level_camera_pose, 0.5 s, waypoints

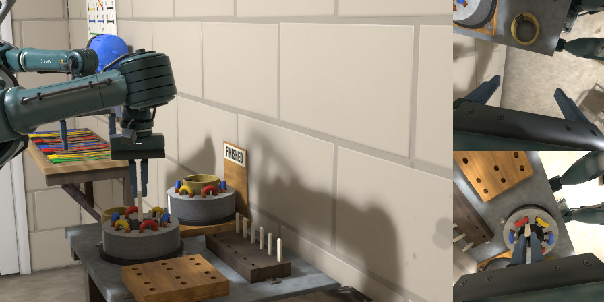R -192 368 1399, -1 100 0, -99 -1 -16, 9. L -357 320 1705, 1 100 1, -92 2 -40, 110. Base. Camera 1367, 0 20 98, 100 2 0
R452592600499600500401499484009 L411580676501600501408502460110 B500500500

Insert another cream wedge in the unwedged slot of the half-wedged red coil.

R452603600499600500401499484000
